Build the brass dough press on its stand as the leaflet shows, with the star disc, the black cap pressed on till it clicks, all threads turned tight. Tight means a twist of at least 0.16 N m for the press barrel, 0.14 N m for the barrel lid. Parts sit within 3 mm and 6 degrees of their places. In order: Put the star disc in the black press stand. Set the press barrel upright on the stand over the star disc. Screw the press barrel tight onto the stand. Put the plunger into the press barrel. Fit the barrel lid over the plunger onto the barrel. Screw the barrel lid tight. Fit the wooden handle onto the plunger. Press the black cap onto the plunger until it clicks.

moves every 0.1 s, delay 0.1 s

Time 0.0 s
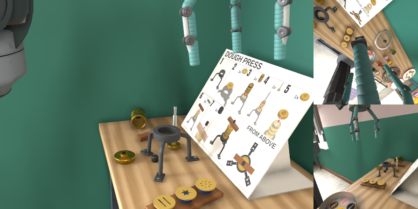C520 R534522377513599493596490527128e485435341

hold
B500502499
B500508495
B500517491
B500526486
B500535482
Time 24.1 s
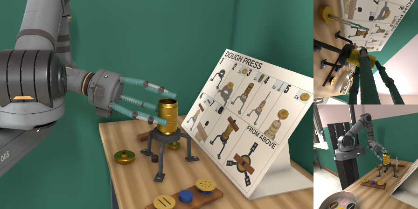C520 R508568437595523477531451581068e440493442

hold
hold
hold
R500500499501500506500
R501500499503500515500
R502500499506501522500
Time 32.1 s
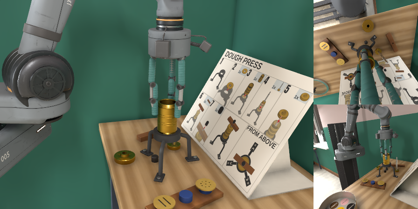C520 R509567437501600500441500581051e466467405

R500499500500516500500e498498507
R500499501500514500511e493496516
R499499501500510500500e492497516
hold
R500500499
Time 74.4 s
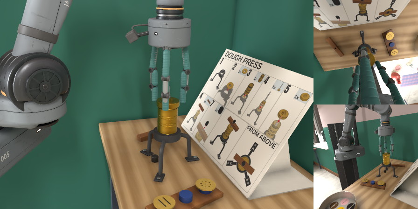C520 R509561437500600500584500445068e466467402

R500500500500447500500
R500500500500447500500
R500500500500447501500
R500500500500447501500
R500500500500448500500
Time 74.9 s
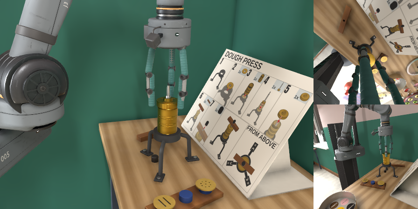C520 R509561437500600500592500539068e467468401

R500500500501448500500
R500500500500447500500
R500500500500451500500
R500500500500459500500
R500500500500472500500
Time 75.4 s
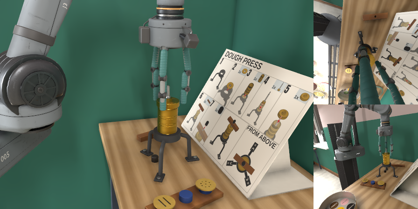C520 R509561437500600500513500599068e467469400

R500500500500487500500
hold
R500500500500500500500
R500500500500500500483
hold
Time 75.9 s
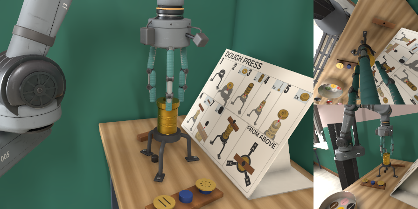C520 R508561437500600500495500600068e467469400

hold
hold
hold
R500500500
hold
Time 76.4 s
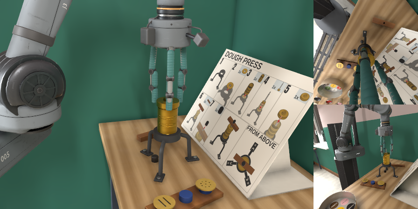C520 R509561437500600500495500600058e467469400

hold
R499500500500514500500
R499500500500530500500
R499500500500542500500
R499500500500549500500
R499500500500552500500
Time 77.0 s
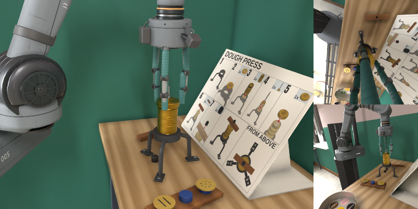C520 R509561437500600500532500595058e467468400

R499500500500554500500
R499500500500554500504
R499500500500553500500
R499500500500553500500
R499500500500553500500
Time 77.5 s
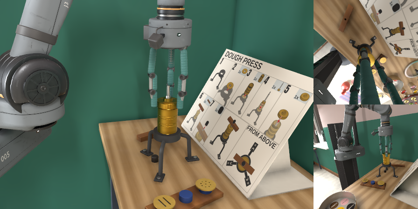C520 R509561437500600500599500517058e467468401

R499500500500553500500
R499500500500553500500e500500500
R499500500500553500500
R499500500500553500500
R499500500499553500500
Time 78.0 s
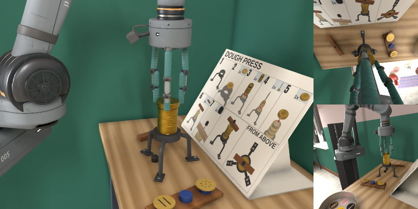C520 R509561437500600500568500427058e466467401

R499500500499553500500
R499500500500553500500
R499500500500553500500
R499500501500553500500
R499500501500553500500
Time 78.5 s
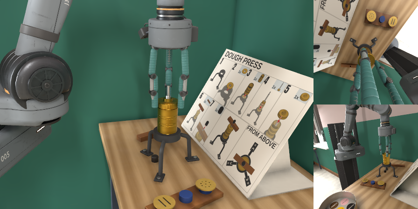C520 R509561437500600500477500403058e465466403

R499500501500553500500
R499500501500553500500
R499500501500553500500
R499500501500553500500e500500501
R499500501500553500500
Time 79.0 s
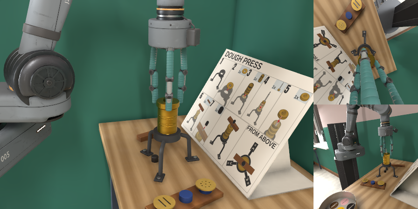C520 R509561437500600500406500466058e464466405

R499500501500552500500
R499500501500552500500
R499500501500553500500
R499500501500553500500
R499500501500552500500
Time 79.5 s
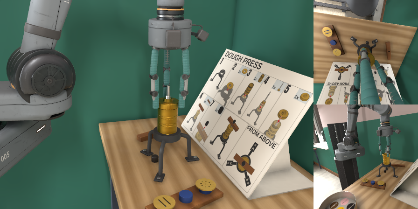C520 R509561437500600500419500559058e463465407

R499500501500544500500
R499500501500534500510
R499500500500520500500e496499507
R499500500
hold
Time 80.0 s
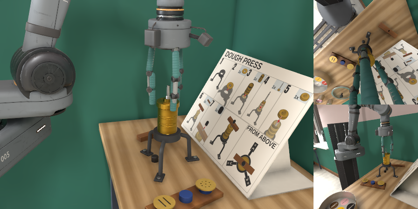C520 R508561437500600500469500595068e461465410

R501500499500498500500
R501500499500486500500
R500500500500472500500
R500500501500459500500
R501500500500450500500
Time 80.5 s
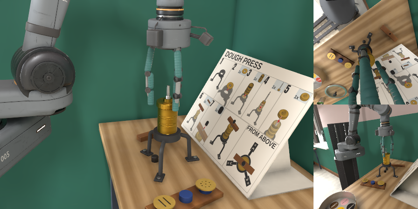C520 R508561437500600500443500582068e462465409

R501500500500446500500
R500500500500446500500
R499500500500446500500
R500500500500445500500
R500500500500445501500
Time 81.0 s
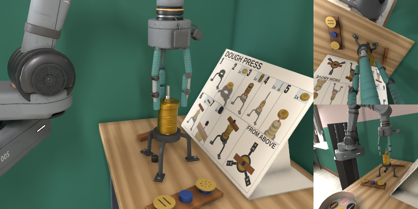C520 R509561437500600500400500497068e464465406

R500500500500446501500
R500500500501446500500
R500500500501445500500
R500500499500445501500
R500500500500446501500
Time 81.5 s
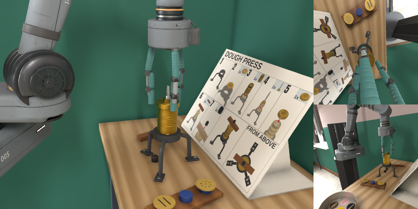C520 R508561437500600500450500413068e465466404

R500500501500446500500
R500500500501446500500
R500500500501445500500
R501500500500445500500
R500500500500446500500
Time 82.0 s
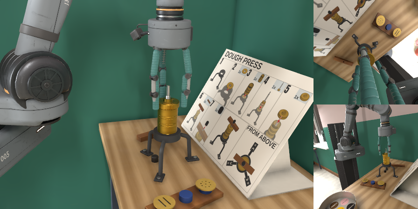C520 R508561437500600500538500407068e466467402

R499500500500446501500
R500500500500446501500
R501500500500446500500
R500500500500445500500
R500500500500445500500
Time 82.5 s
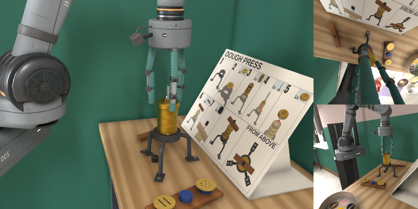C520 R509561437500600500600500493068e467468401

R500500500500446500500
R500500500500447500500
R500500499500453500500
R500500500500463500500
R500500500500479500500
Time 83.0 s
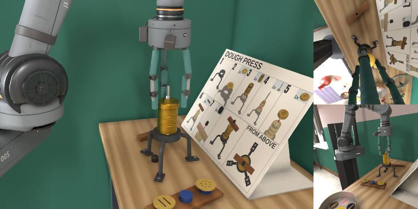C520 R509561437500600500570500572068e467468400

hold
R500500500500499500500
R500500500500500500483
hold
hold
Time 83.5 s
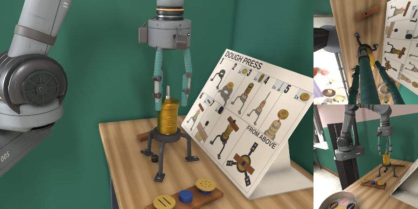C520 R509561437500600500555500584068e467468400

hold
hold
hold
hold
R499500500500500500504
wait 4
R499500500500514500500
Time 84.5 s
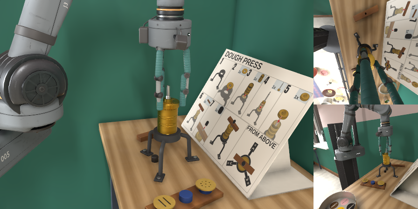C520 R509561437500600500555500584058e467468400

R499500500500529500500
R499500500500541500500
R499500500500549500500
R499500500500552500500
R499500500500553500500
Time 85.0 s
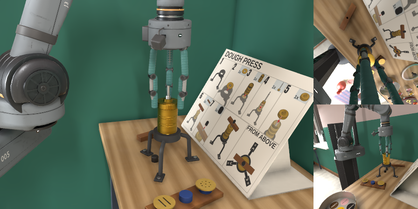C520 R509561437500600500597500524058e467468401

R499500500500553500500
R499500500500553500500
R499500500500552500500
R499500500500552500500
R499500500500552500500
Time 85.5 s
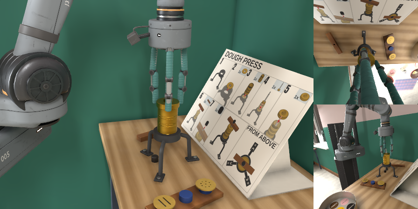C520 R509562437500600500575500434058e466467402

R499500500500553500500
R499500500500553500500
R499500500500552500500e500500499
R499500501500551500500
R499500501500552500500
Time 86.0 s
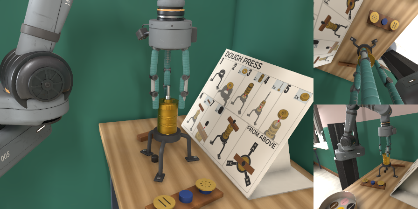C520 R509562437500600500488500401058e466467403

R499500501500552500500
R499500501500551500500
R499500501500546500500
R499500501500540500500
R499500501500533500500
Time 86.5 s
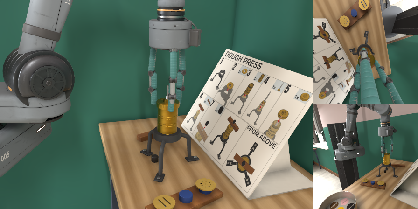C520 R509562437500600500416500446058e465466405

R499500501500527500500
R499500501500522500500
R499500501500518500500
R499500501500513500500
R499500501500510500500
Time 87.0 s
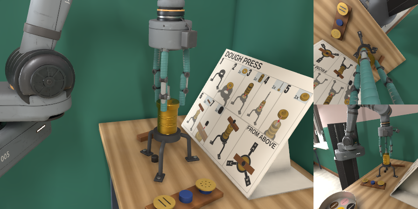C520 R509562437500600500402500481058e464466406

hold
hold
R499500501500501500500
hold
hold
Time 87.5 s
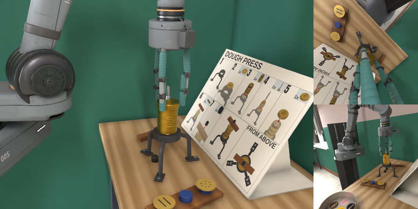C520 R509562437500600500401500487058e464466406

R499500501500500500512
hold
hold
hold
R501498499
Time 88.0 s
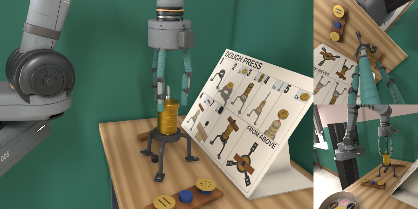C520 R508562438500600500401500487070e464466406

R500488500
R500476501
R499465507
R498462513500500500497
R497472523501500498500
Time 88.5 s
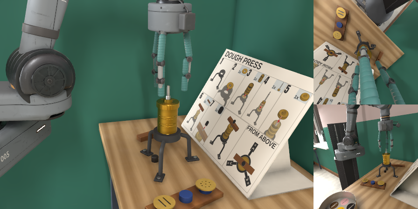C520 R508548440500600501401500487070e461465405

R496486532504500496500
R495503541510500491500
R495517546515500487496
R494527545515500488500
R494533542512500491495
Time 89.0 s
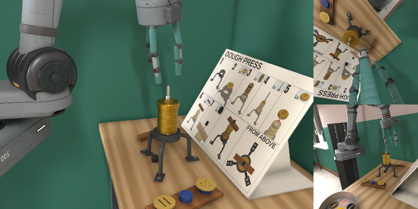C520 R506549459514598516402516488063e455463407

R495540537507500495500
R495545531503500499496
R495549523500500502500
R496552516498500504500
R498552510497500504500
